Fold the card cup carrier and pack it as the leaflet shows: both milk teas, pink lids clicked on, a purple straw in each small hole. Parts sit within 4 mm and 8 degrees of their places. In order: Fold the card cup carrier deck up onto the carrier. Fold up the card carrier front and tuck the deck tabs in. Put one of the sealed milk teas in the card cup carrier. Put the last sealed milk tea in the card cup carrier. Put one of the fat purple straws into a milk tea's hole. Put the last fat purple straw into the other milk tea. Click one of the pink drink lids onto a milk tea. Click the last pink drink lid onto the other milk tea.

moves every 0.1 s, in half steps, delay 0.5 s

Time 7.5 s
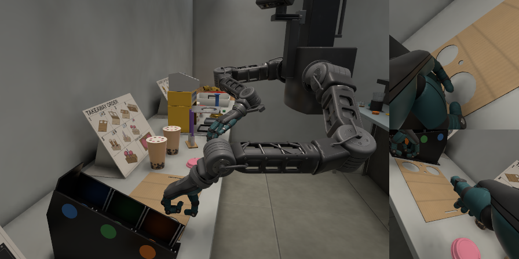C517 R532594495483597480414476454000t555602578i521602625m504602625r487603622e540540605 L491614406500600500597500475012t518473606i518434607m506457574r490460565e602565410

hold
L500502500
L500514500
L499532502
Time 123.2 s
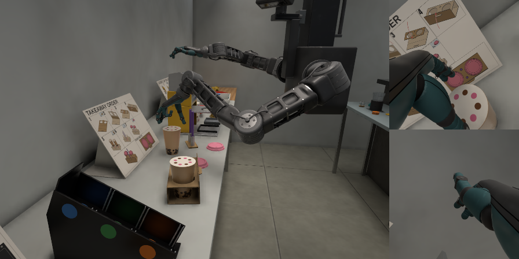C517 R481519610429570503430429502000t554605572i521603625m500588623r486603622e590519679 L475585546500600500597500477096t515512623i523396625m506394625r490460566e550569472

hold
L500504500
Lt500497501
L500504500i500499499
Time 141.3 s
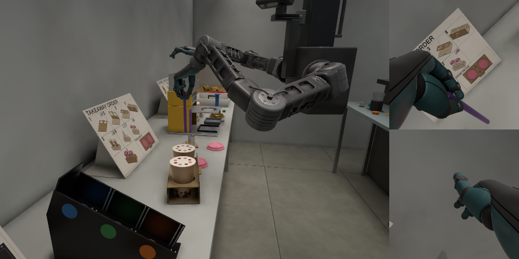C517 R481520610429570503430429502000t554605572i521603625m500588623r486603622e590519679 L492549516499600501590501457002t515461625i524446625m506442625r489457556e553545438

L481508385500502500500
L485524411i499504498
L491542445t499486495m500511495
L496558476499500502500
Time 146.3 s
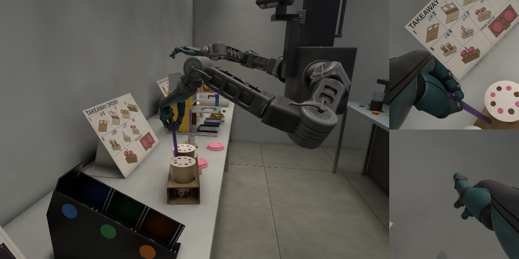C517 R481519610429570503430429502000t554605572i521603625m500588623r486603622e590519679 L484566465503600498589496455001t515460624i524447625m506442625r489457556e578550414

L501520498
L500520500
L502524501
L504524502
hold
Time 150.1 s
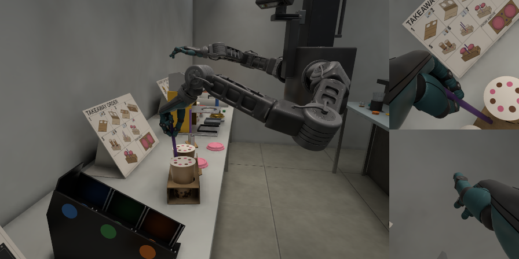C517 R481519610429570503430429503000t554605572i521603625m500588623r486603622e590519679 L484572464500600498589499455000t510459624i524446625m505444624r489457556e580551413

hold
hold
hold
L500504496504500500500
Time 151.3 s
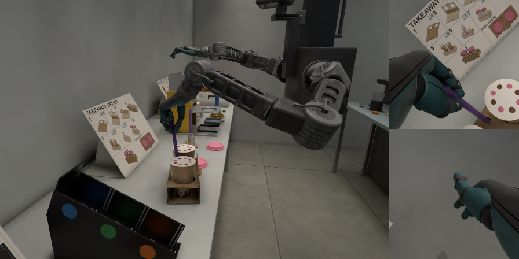C517 R481520610429570503430429502000t554605572i521603625m500588623r486603622e590519679 L484569464502600500589499455000t514459624i525444626m506445624r489457556e580550413

L498520504
L500520500
L501522498
L503528499
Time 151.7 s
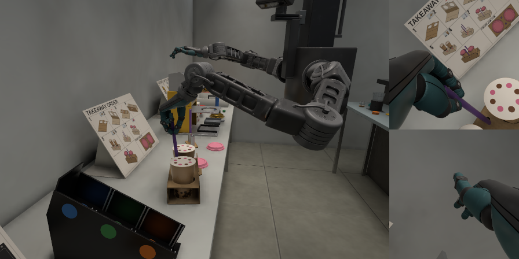C517 R481520610429570503430429502000t554605572i521603625m500588623r486603622e590519679 L484570464502600501589499455000t514459624i525444626m506445624r489457556e580550413

hold
hold
hold
hold
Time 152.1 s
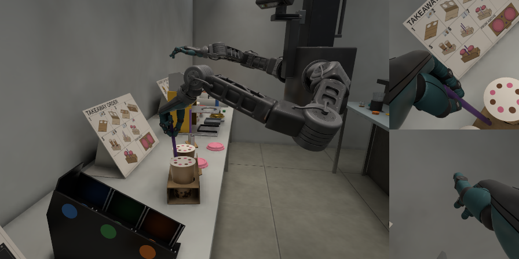C517 R481519610429570503430429503000t554605572i521603625m500588623r486603622e590519679 L483572464501600501589500455000t514459624i525444625m506445624r489457556e580551413

L501500498500500500500
L503494499501500503500
L506492496501500507500
L509494495502500510500t503491497i497509497m500501500
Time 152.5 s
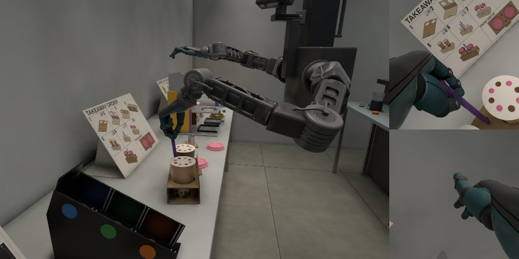C517 R481520611429570503430429502000t554605572i521603625m500588623r486603622e590519679 L483574464501600501589499455000t513456623i526442626m506449622r489457556e581552413

L511496496501500512500t503493498i497508498m500500501
L512498499503500512500
L510498498503500512500
L508500497502500510500i497510497m500501500
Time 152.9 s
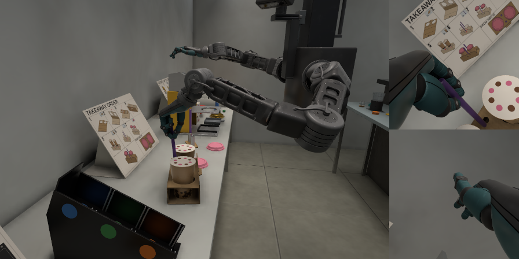C517 R481520611429570503430429502000t554605572i521603625m500588623r486603622e590519679 L484574464500600501589501455000t513456623i526441626m506448623r489457556e581551413

L505500498
hold
L500500500
hold
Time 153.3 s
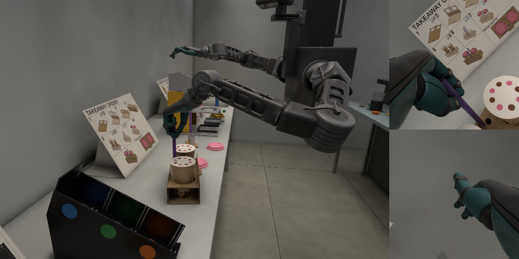C517 R481519610429570503430429502000t554605572i521603625m500588623r486603622e590519679 L486573463492600503589509455000t514457623i526440627m506448623r489457556e587550410

hold
L500500500504500500500
L500498500508500497500
L501498498508500497500
L502496501508500497500
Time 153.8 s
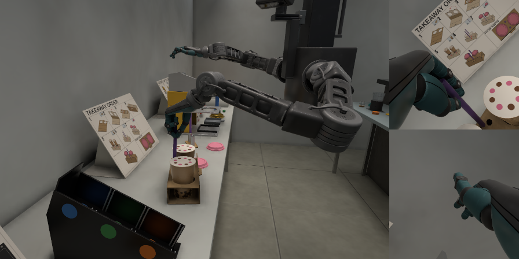C517 R481519611429570503430429502000t554605572i521603625m500588623r486603622e590519679 L486573463488599503588512455000t513457624i526441627m506449623r489457556e590550408

L502498501508500497500
L502498501508500497500
hold
hold
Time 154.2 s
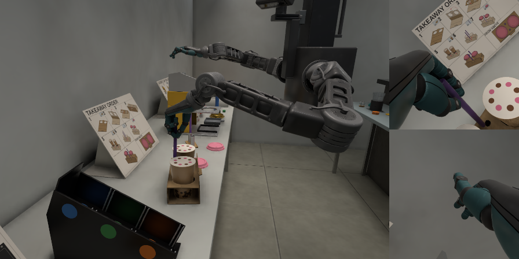C517 R481520610429570503430429502000t554605572i521603625m500588623r486603622e590519679 L486573463490599507589512455000t513457624i526441627m506449623r489457556e590550408

hold
L500504500
L503510499
L503514499
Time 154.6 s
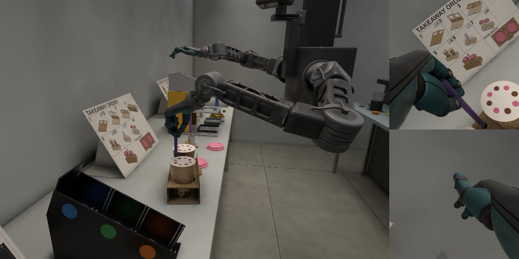C517 R481519610429570503430429502000t554605572i521603625m500588623r486603622e590519679 L487572463491599512589513456000t513457624i526441627m506449623r489457556e590550408

L502514501
L500512500
L500510500
L500506500
hold
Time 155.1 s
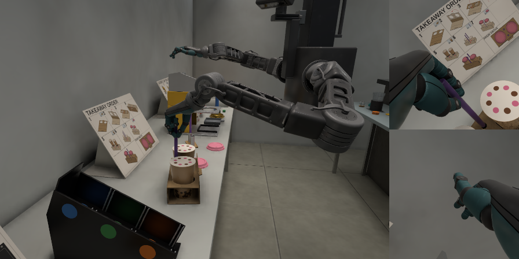C517 R481519610429570503430429502000t554605572i521603625m500588623r486603622e590519679 L487573463491599512589513456000t513457624i526441627m506449623r489457556e591550407

hold
L500520500
L500540500
L500552500
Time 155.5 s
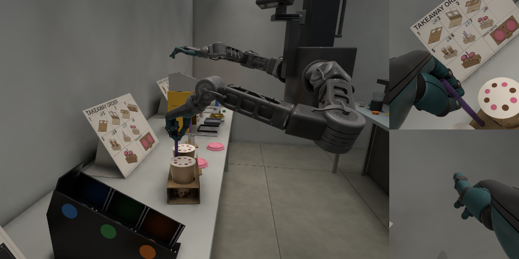C517 R481519611429570503430429502000t554605572i521603625m500588623r486603622e590519679 L487575463491599512589513456000t513457624i526441627m506449623r489457556e592550407

L499550502
L500540500
L500526500
L500512500
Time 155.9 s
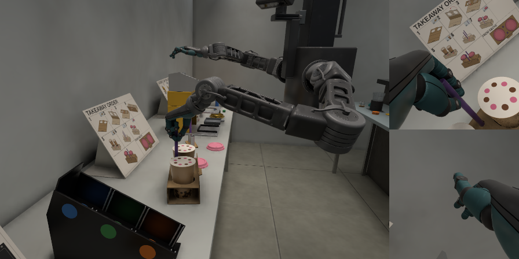C517 R481519610429570503430429502000t554605572i521603625m500588623r486603622e590519679 L487577463491599512589513456000t513457624i526441627m506449623r489457556e592551407

hold
hold
L500500500
Lt502499499i498504498m500495501r501501502
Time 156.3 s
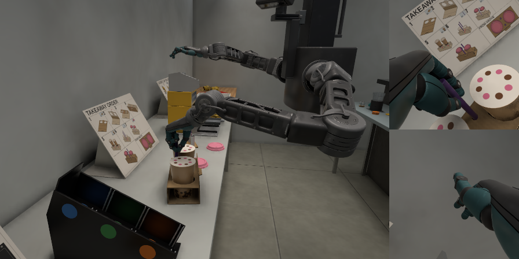C517 R481519611429570503430429502000t554605572i521603625m500588623r486603622e590519679 L487587464492599512589513456000t513457624i526441627m506449623r489457556e593553408

Lt502512501i499495499m500486502r501503506
Lt502520501i498488499m500483502r500501507
Lt500520501i498488499m501480502r500501506
Li498492498m501483502r500501505
Li499497499m501492501
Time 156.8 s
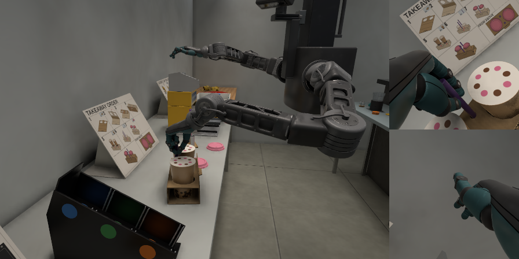C517 R481520610429570503430429502000t554605572i521603625m500588623r486603622e590519679 L487588464491599512589513456000t513457624i526441627m506449623r489457556e593553408

Lt499505500m500499500
Li500501501m500503500
Lt498504500
L501498498
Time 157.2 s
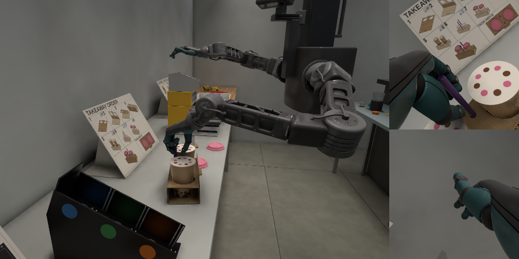C517 R481520610429570503430429502000t554605572i521603625m500588623r486603622e590519679 L487588464491599512589513456025t516472624i524430626m506434625r490459563e593553408

L501482498t498504501i500501500e496488498
L500458500e492484498
L499430506t499501501e487484500
L500414518501500498500t500498500e476484504
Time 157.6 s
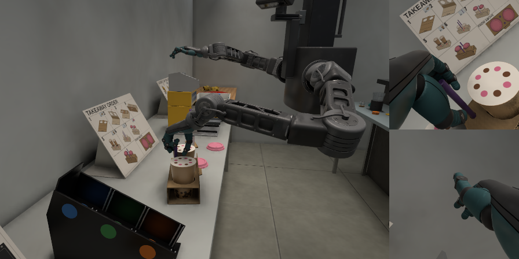C517 R481519611429570503430429502000t554605572i521603625m500588623r486603622e590519679 L487588464491599512589513456035t516477624i524427625m507427625r490460566e593553408

L505424560499500497500e459498516
L509448604497500496500t501498499
L510476638495498496500
L509488646
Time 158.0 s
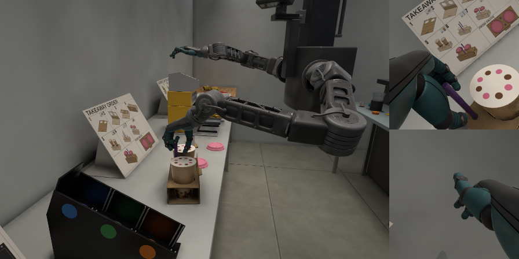C517 R481519610429570503430429502000t554605572i521603625m500588623r486603622e590518679 L487584463491599512589513456038t514481625i524428626m506428625r490460566e593552407

L510496646495498497500
L511496645
L510496646495500497500
L510496646495498496500
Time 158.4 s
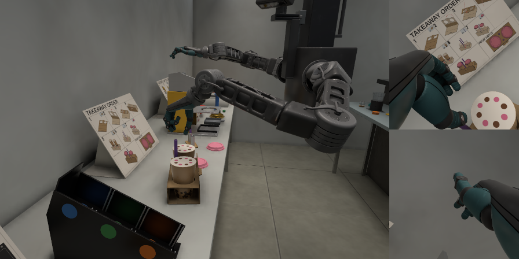C517 R481520610429571503430429503000t554605572i521603625m500588623r486603622e590519679 L488570474493599511589511456036t515479625i524428626m506428625r490460566e585551410

L510496646495498496500
L511496645
L511496645496500498500e441488616
L511496645495498497500e448480619
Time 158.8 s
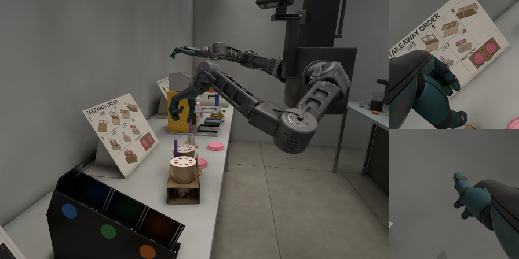C517 R481520610429570503430429503000t554605572i521603625m500588623r486603622e590519679 L490568504494600508590508457035t515478624i524428626m506428625r490460566e568557425

L510496642495498497500e458476622
L511498636496498498500e469474618
L511496618496500498500e481478606
L508498595e489482588
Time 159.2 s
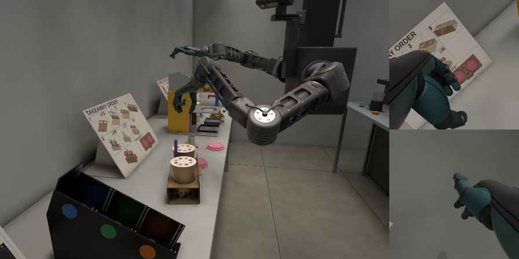C517 R481519611429570503430429503000t554605572i521603625m500588623r486603622e590519679 L492567534497600505590505457035t515478624i524428626m506428625r490460566e553558446

L506498567498500499500e497488563
L504498544e498488541
L502500523
hold
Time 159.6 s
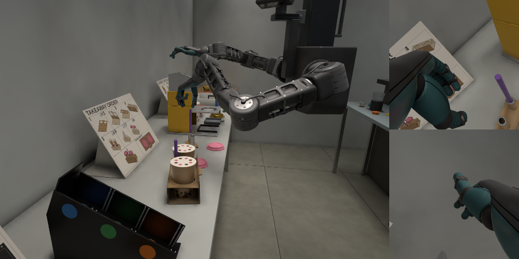C517 R481519611429570503430429502000t554605572i521603625m500588623r486603622e590519679 L494566562499600501591501459035t515478624i524428626m506428625r490460566e543554471

hold
hold
L502514501t500496500i500505500m500505500
L503530504
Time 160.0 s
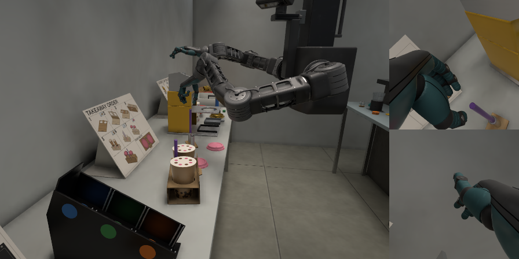C517 R481519611429570503430429502000t554605572i521603625m500588623r486603622e590519679 L496566578500600499591500459035t515478624i524428626m506428625r490460566e542550485

L505542504
L505544504t499500500m500501500
L503544504t500493499i500505499m500504499r500500499
L499542502t500498500i500501500m500501500r500499500
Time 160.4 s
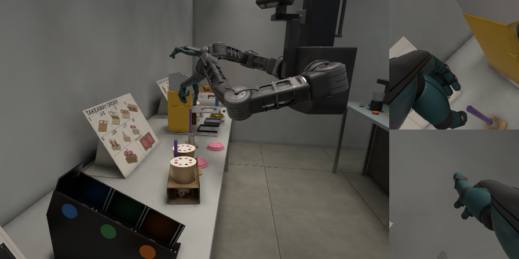C517 R481520610429570503430429502000t554605572i521603625m500588623r486603622e590519679 L496566579500600500591500459035t515478624i524428626m506428625r490460566e542550486

L500536500t501493499i500504499m500504499r500500499
L500528500t500502500i500498500m500498500r500500501
L500516500t500502500i500498500
Lt500503501
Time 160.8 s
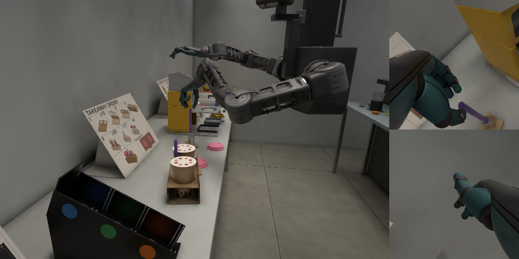C517 R481520610429570503430429502000t554605572i521603625m500588623r486603622e590519679 L497573580500600500591500458027t515475624i524433626m506433625r490460566e543554486

hold
hold
Lt500495500i500504500m500504500
hold
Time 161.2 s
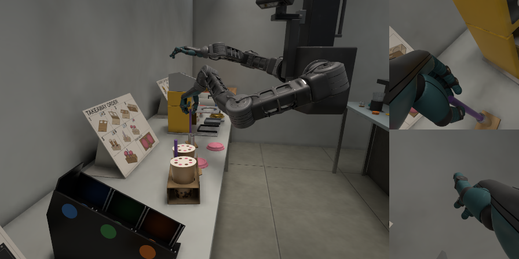C517 R481520610429570503430429502000t554605572i521603625m500588623r486603622e590519679 L497581580500600500591500458019t515470623i524436625m506436625r490460565e545558485

Lt500495500i500504500m500504500
Lt500496500i500504500m500504500
Lt500496500i500504500m500504500
Lt500496500i500504500m500504500
Lt500496500i500505500m500504500
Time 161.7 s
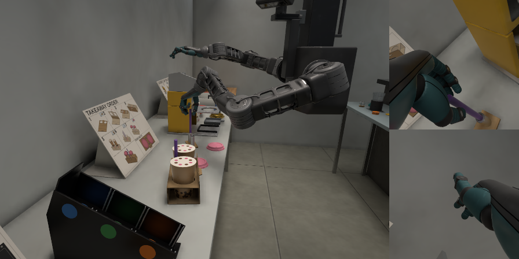C517 R481520610429570503430429502000t554605572i521603625m500588623r486603622e590519679 L497581580500600500591500458023t515472624i524434625m506434625r490460566e545558485

Lt499496500i500505500m500504500
Lt499501500i500505500m499500500
Li500505500m500499500
Lt500496498i500501499m500502499
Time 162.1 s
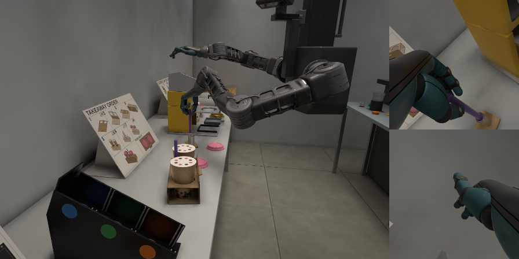C517 R481520610429570503430429502000t554605572i521603625m500588623r486603622e590519679 L497581580500600500591500458011t515466624i524440625m506440625r490460566e545558485

Lt501490497i499502498m500505498r500500498
Lr500500497
Lt501490498i499503499m500505498
Li499504499m500506498r500500497
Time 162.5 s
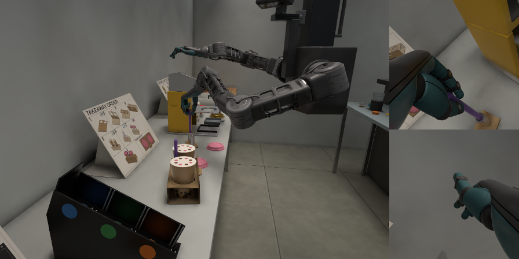C517 R481520610429570503430429502000t554605572i521603625m500588623r486603622e590519679 L497581580500600500591500458006t515464625i524445626m506442626r490460566e545558485

Lr500500497
Lt500491497
Lr500500497
L500490500
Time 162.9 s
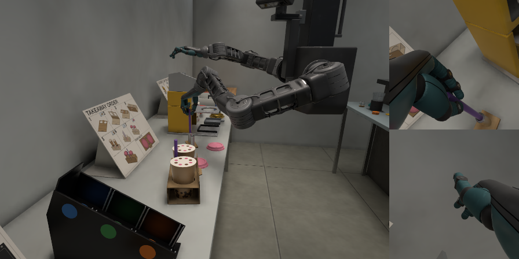C517 R481520610429570503430429502000t554605572i521603625m500588623r486603622e590519679 L497581580500600500591500458003t515463624i524446625m506442625r490460565e545558485

L500470500r500499497
L500442500
L500418500e486458511
L501406494t499491497r500499498e483448508
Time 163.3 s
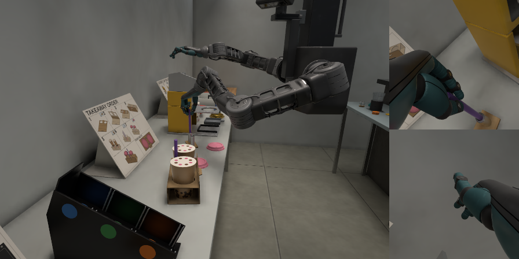C517 R481520610429570503430429502000t554605572i521603625m500588623r486603622e590519679 L497581580500600500591500458003t516462624i524446625m507442626r490460561e545558485

L499402484
L501420452
L501448408m499507497r500499499e493476417
L502474370500502500500e501486377
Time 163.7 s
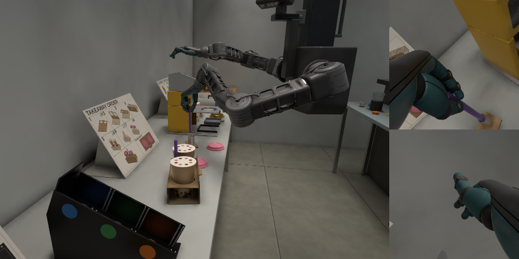C517 R481520610429570503430429502000t554605572i521603625m500588623r486603622e590519679 L497576580500600500591500458003t516462624i524446625m507442626r490459558e544555486

L502482355t500489496i499504498m499508496e515500365
L505482354501502498500t500488495i499505498
L504484356501502498500t500487495m500509496
L504484356500502500500i499504499
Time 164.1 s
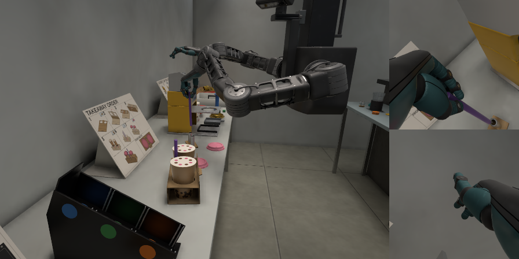C517 R481519611429570503430429502000t554605572i521603625m500588623r486603622e590519679 L497557576499600500591501459003t515462624i524446625m507442626r490458556e541546485

L503484353500502500500t499488496i499503499
L503482353500502500500
L502482355500502500500e570496394
L502484355500502500500t499490496i499502499m500508496e575490403
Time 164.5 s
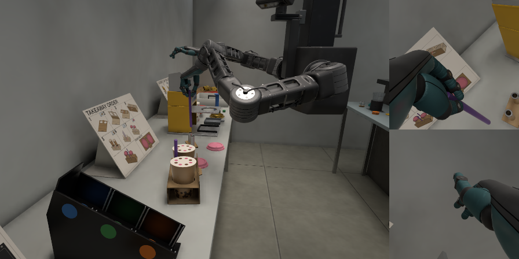C517 R481519610429570503430429502000t554605572i521603625m500588623r486603622e590519679 L497552548499600500591501458002t515462624i523447624m506443625r490457556e543546459

L504488356500502500500t499492498i500501500m500507497e579488411
L504492356500502500500e582498424
L504496356500502500500t499490497m499508496
L502506368500502500500t499488496i499502499
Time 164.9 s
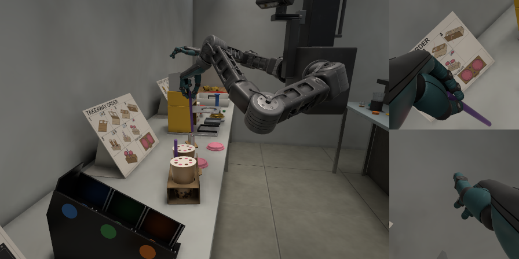C517 R481520610429570503430429502000t554605572i521603625m500588623r486603622e590519679 L498549519499600501590502456001t515462624i523448625m506442626r490457556e554548437

L501516390t499487495i499503498m499509495
L500536425
L499560464i499503499
L500566491m500510496
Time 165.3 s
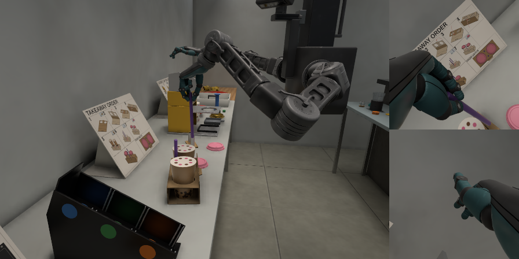C517 R481520610429570503430429502000t554605572i521603625m500588623r486603622e590519679 L499546489498600501589502455002t515462624i524448625m507442626r490457556e571546418

L499554502
L499534502
hold
L500504500t498491496i500502499m499509495
